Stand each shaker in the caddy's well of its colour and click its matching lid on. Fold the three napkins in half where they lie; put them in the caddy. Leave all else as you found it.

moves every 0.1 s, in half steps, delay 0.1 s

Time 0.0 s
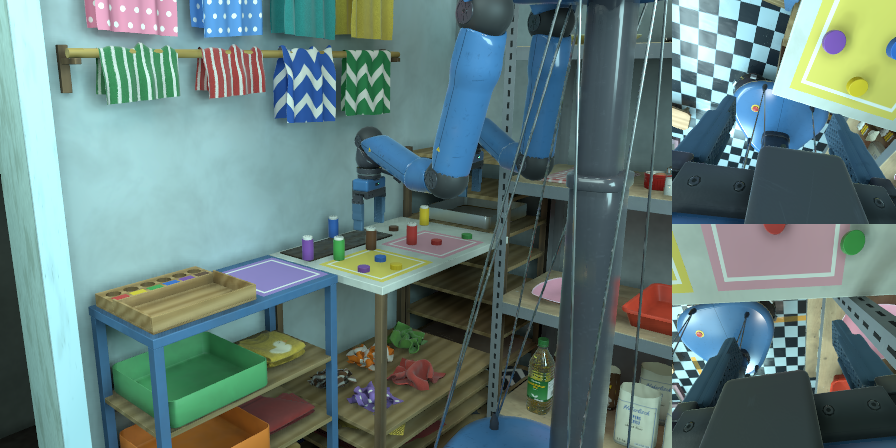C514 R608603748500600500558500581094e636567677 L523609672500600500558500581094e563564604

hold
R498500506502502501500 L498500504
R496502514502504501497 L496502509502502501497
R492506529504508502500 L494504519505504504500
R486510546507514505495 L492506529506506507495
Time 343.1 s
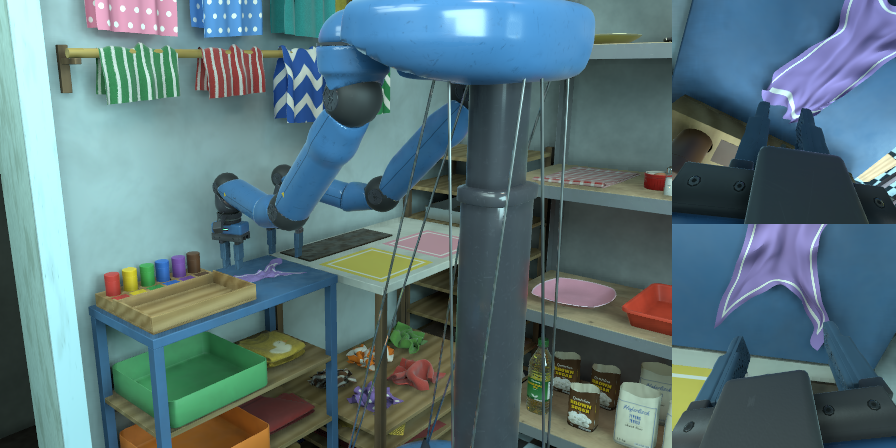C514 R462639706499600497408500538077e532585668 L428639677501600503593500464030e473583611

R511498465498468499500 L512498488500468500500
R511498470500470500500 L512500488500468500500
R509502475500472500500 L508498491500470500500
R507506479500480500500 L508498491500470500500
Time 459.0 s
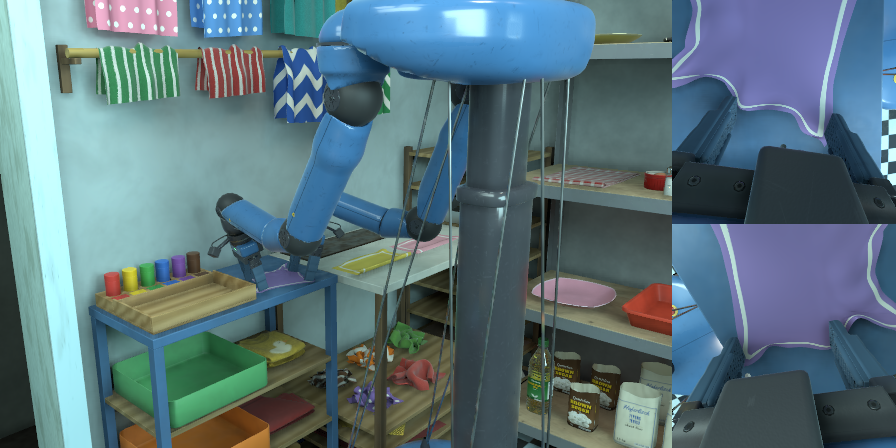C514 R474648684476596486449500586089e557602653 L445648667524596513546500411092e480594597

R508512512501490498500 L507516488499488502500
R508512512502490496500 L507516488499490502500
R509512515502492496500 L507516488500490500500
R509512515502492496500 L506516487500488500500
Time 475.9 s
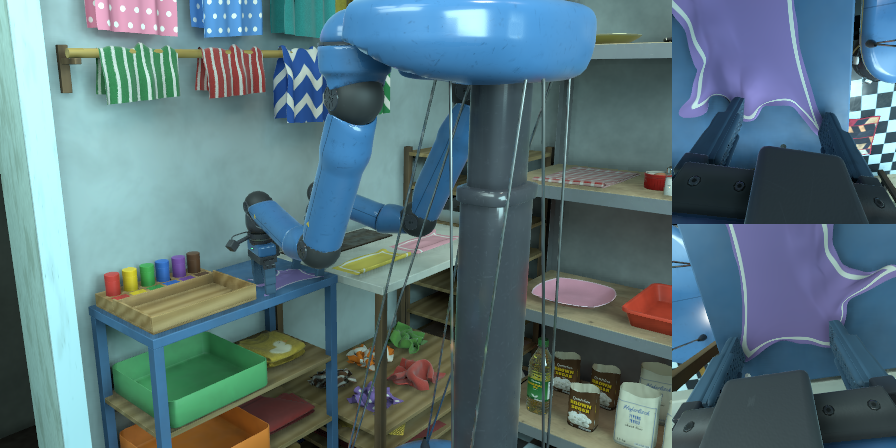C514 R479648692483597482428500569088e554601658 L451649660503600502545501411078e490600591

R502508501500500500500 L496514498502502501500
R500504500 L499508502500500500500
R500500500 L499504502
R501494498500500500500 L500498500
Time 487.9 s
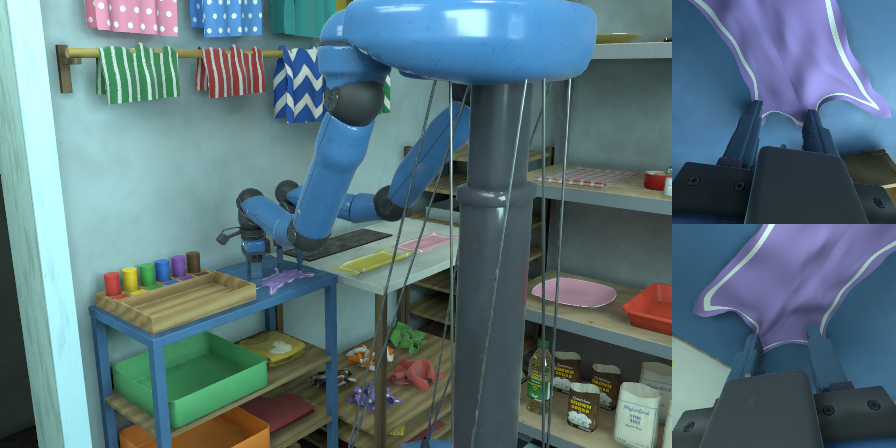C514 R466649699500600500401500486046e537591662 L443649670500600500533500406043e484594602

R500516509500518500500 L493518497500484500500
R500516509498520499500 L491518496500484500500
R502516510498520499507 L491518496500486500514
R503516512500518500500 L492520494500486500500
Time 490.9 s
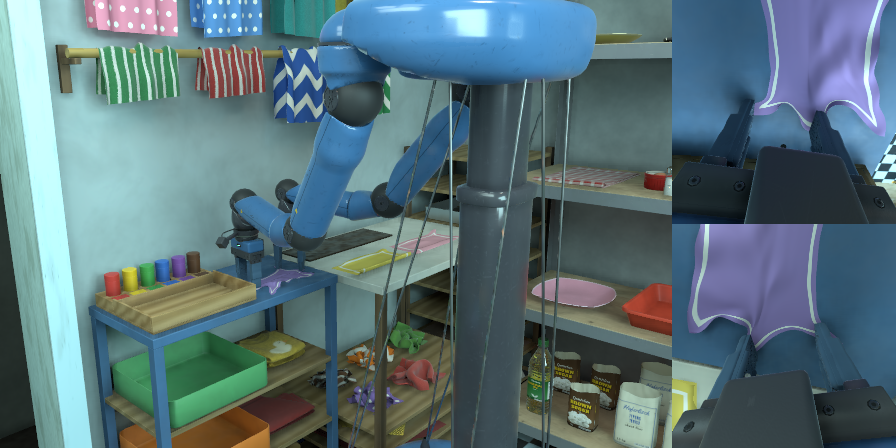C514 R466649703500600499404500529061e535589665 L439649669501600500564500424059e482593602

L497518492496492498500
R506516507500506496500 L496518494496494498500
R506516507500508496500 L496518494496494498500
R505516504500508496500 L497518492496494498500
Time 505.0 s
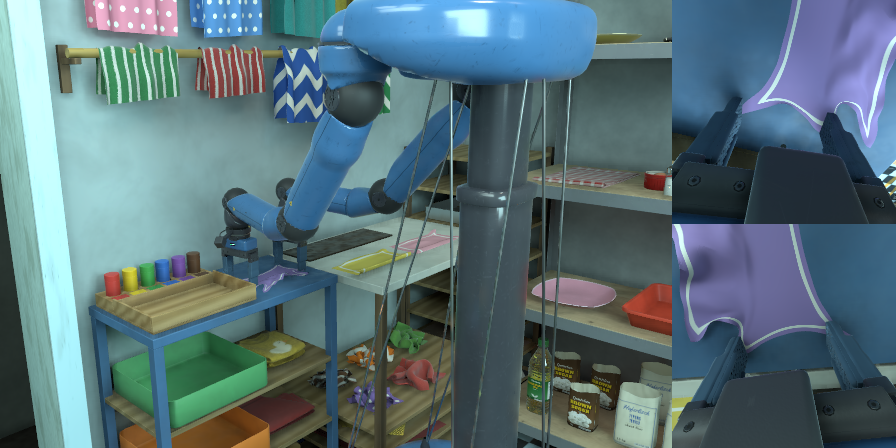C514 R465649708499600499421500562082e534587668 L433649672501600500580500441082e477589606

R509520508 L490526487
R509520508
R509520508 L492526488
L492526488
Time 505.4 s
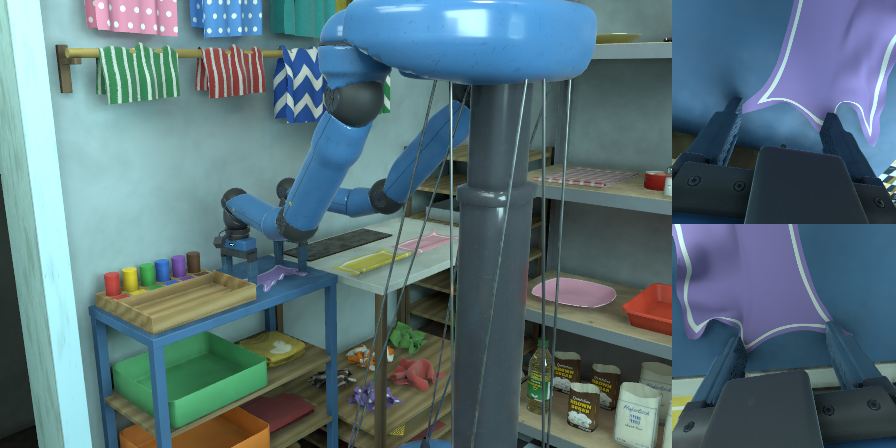C514 R466649708499600499422500562082e534587668 L433649672501600501581500441082e477589606

hold
hold
hold
R505518504 L492526492496500500500
R502516501501500498500 L492526494
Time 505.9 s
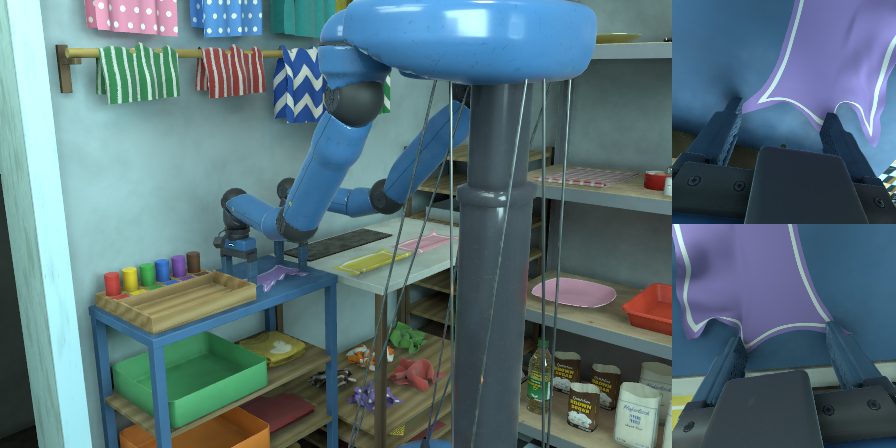C514 R466649708499600499422500562082e534587668 L433649672501600500581500441082e477589606

R502512501 L493526495496500500500
R502506501 L493526495496500500505
R501500503 L492526494
R499494502 L491526496496498498500
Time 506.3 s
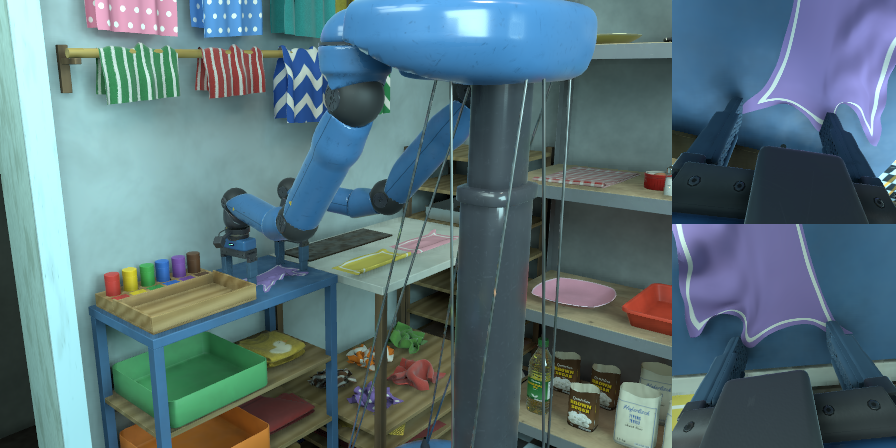C514 R467649708500600499422500562083e534588668 L433649672500600500580500441081e477589606

R497490503 L491526496
R493490501 L492526494496496498510
R490492498500496500500 L494526493
R486496492500490500500 L492526494496496498500
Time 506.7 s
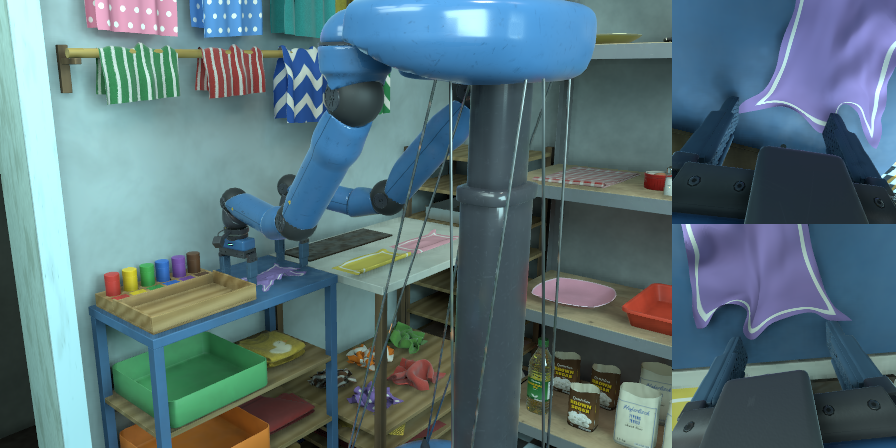C514 R466646708500600500421500562083e535588668 L432649672500600500581500442089e477588607

R484500491500490500500
R484502491500490500500 L492526494496496498504
R485504494499492497500
R489504495499494497500 L494526493
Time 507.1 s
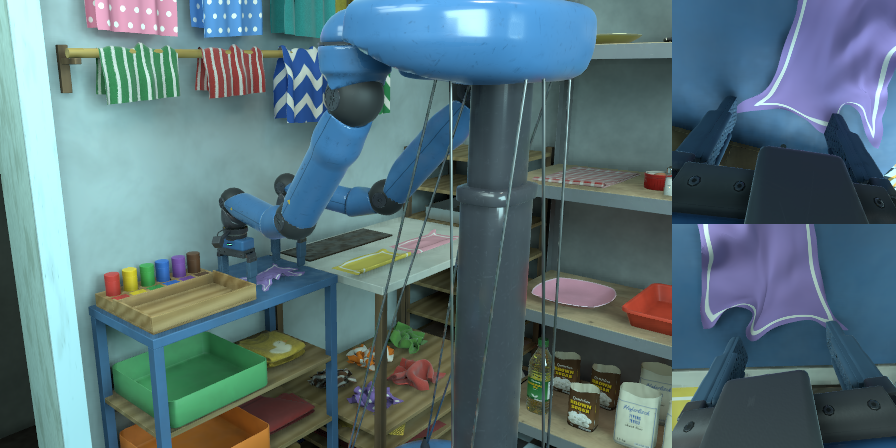C514 R464645706499600500417500555083e534588667 L431649672500600500582500443092e476588607

L494526493496496498500
hold
L495526491
hold
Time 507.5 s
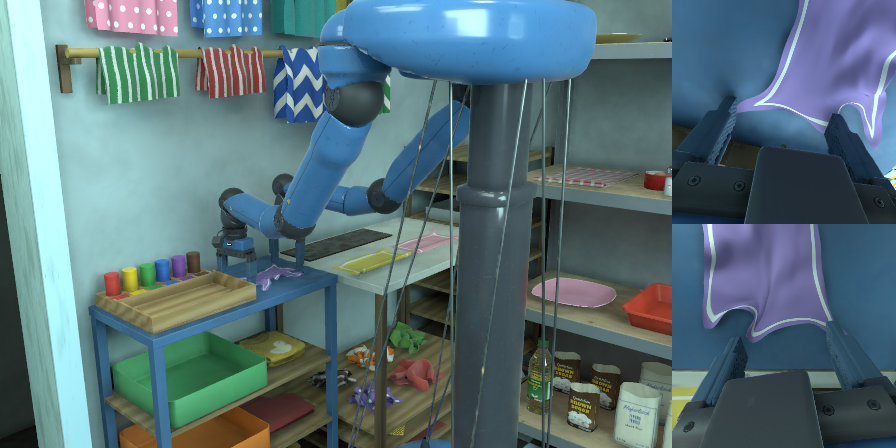C514 R463645705500600500416500554083e532587667 L431649672500600500583500444093e476587607

R495504502500500500500
hold
R496504500500502500494
R486504498501506498500
R477506497499510497500
R481508498499508497504
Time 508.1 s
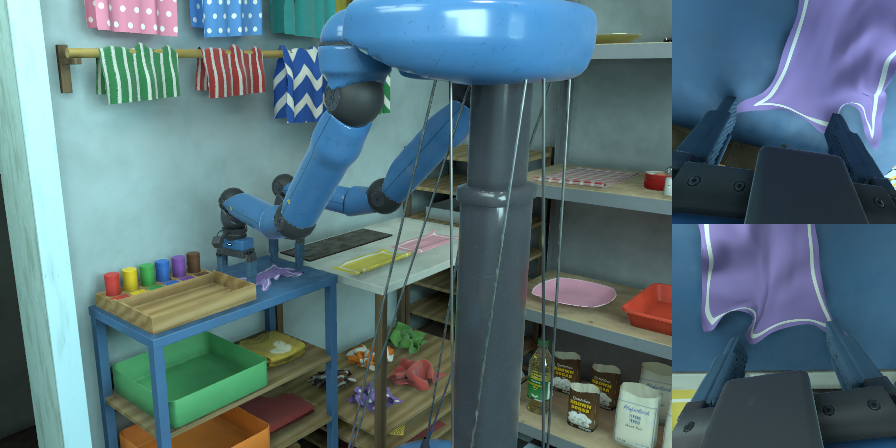C514 R462646705500600500417500556083e532586667 L431649672500600500583500444093e476587607

R491512500
R495514502
R497518501
R497516501
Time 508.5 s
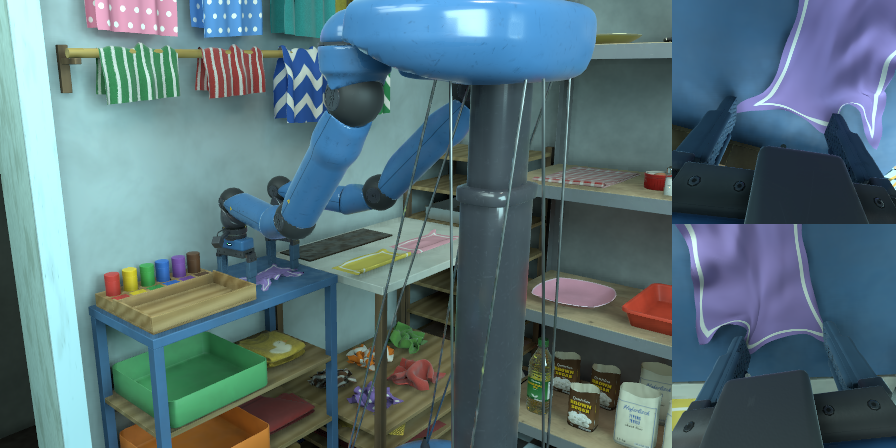C514 R460647705501600500419501559077e529584667 L431649672500600500583500444093e476587607

R497516501
R497514501
R497516501
R497518501
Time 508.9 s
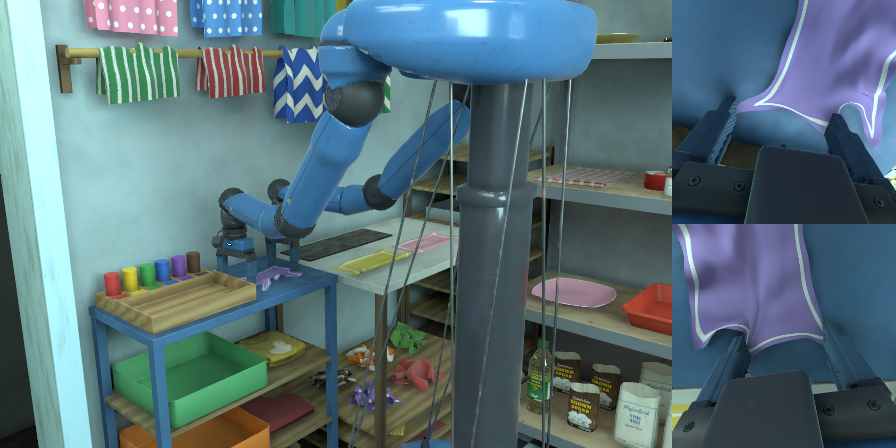C514 R460649705500600500419500559076e530584667 L431649672500600500583500444093e476587607

R497520501
hold
R497520501499500497504
R498520504
R499520506498502499500
R500520509498504499500
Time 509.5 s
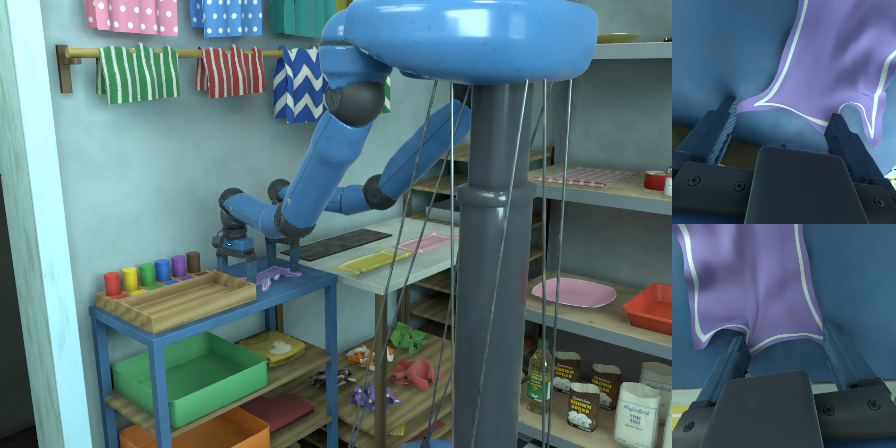C514 R460649705500600500419500558076e529584667 L431649672500600500583500444093e476587607

R500520509499504497506
R502520510
R504520511499502497500
R506520511499504497500
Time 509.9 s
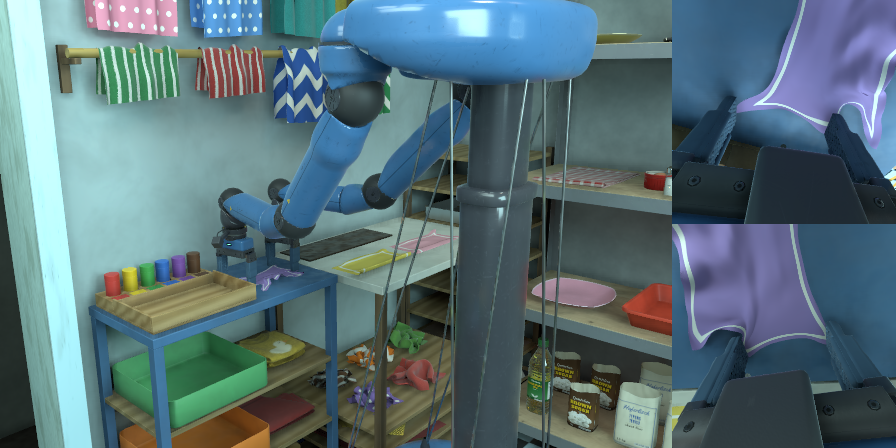C514 R460649706500600500420500560082e529584668 L431649672500600500583500444093e476587607

R506520511499504497504
R506520511
R506520511500504496500
R506520511
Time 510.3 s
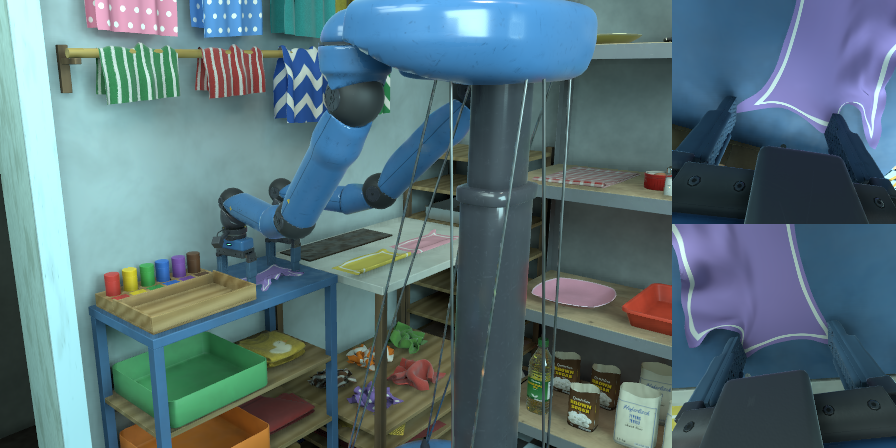C514 R460649707499600499421500561086e529584669 L431649672500600500583500444093e476587607

R509520510499504497504
R508520512499504497500
R508520512500504496500
R508520512
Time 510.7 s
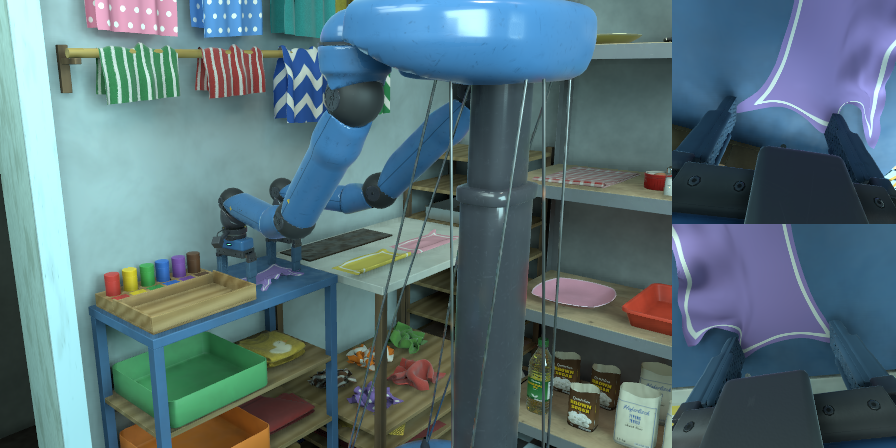C514 R461649708499600499423500563089e529584669 L431649672500600500583500444093e476587607

R509520510500504496505
R510520513
R508520512499504497500
R508520512499506497500
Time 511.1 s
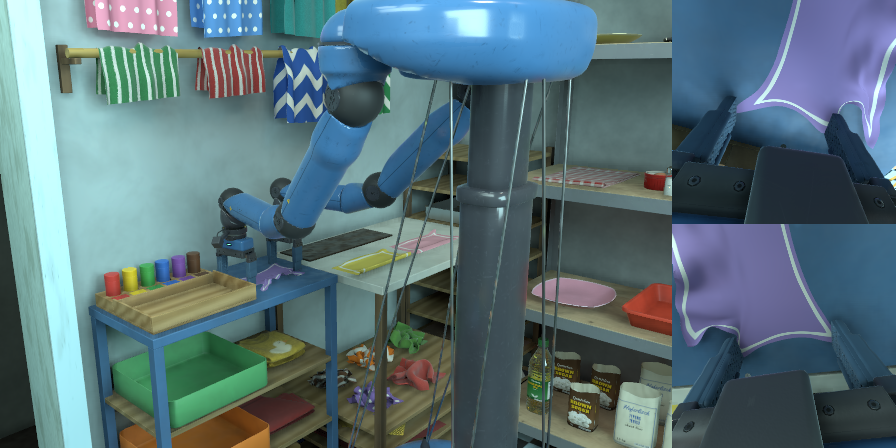C514 R461649709500600500424500564093e529583670 L431649672500600500583500444093e476587607

R510520513
hold
hold
hold
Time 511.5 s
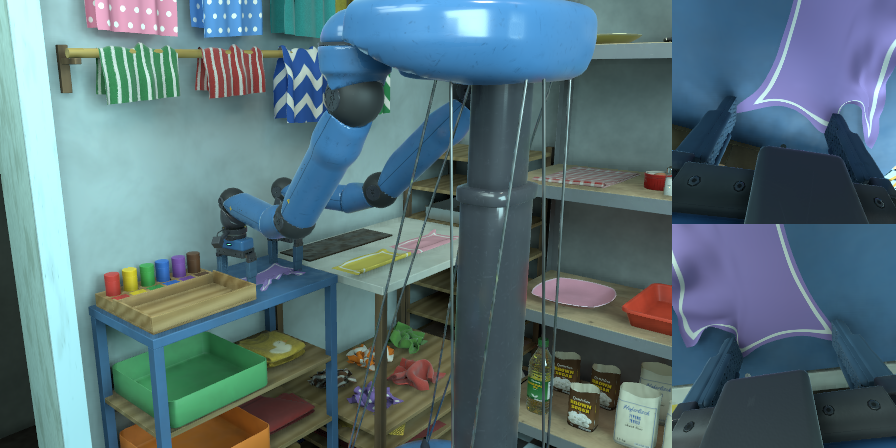C514 R462649710499600499425500566093e530583670 L431649672500600500583500444093e476587607

R508520508502502496500
R509520510
R509520510
hold
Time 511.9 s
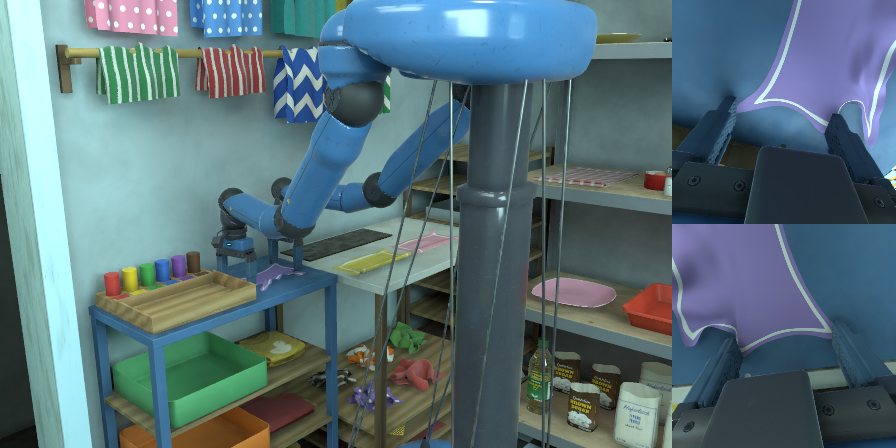C514 R462649710499600499425500567093e530583670 L431649672500600500583500444093e476587607

R509520508
hold
R509520510
R510520511
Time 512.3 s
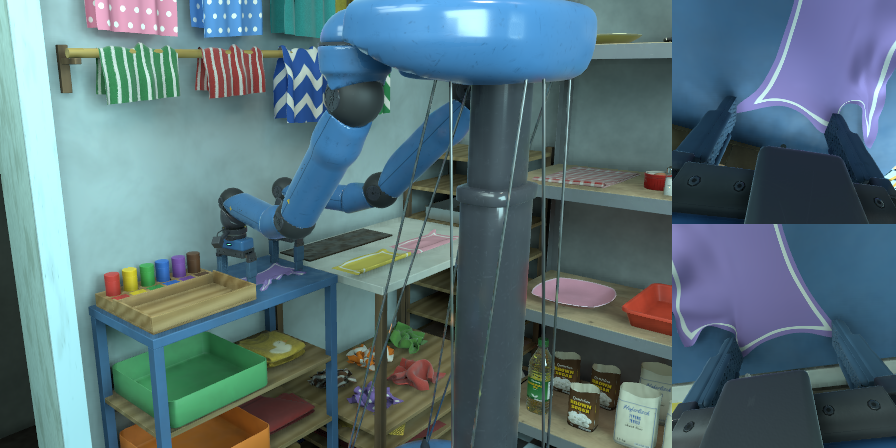C514 R462649711499600499426500567094e530584670 L431649672500600500583500444093e476587607

hold
R509520508
R509520508
R509520508
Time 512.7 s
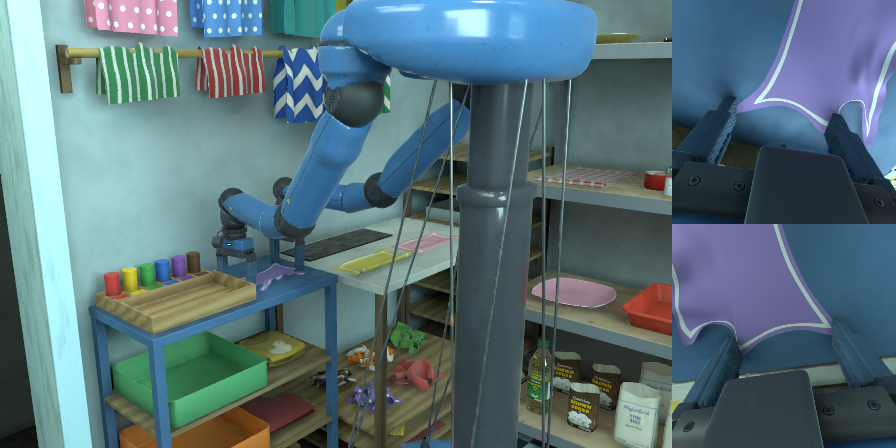C514 R463649711499600499426500567094e530584671 L431649672500600500583500444093e476587607

R510520511
hold
R509520508
R509520508
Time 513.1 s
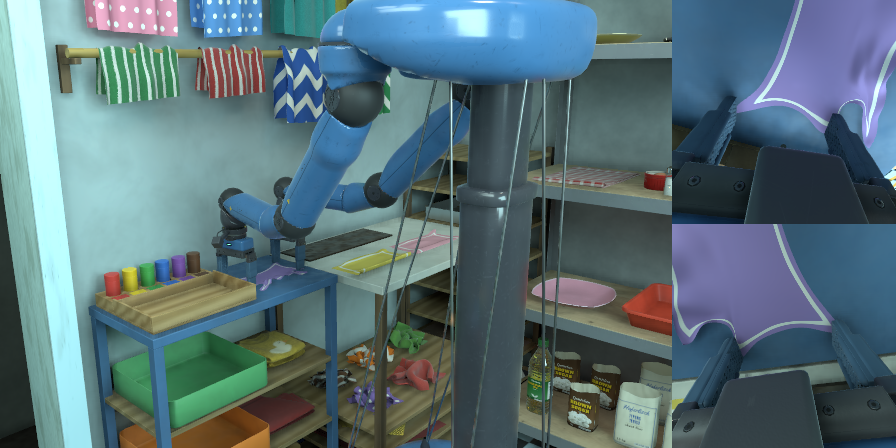C514 R463649712499600499426500567094e531584671 L431649672500600500583500444093e476587607

R509520508
hold
hold
R505518504 L500524496498498499500
R502514501501500498500 L503520499500498500500
